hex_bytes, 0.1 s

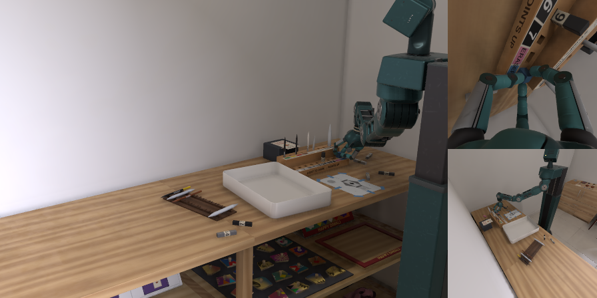R 521 696 2160, -36 75 55, -41 -66 63, 18, tips 0 -5 145, 21 12 153, -20 12 153. Base. Camera 747, 0 30 95, 100 0 0

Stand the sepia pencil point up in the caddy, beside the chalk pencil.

8018057BC800800800E0B800800800800800800800800800800800800
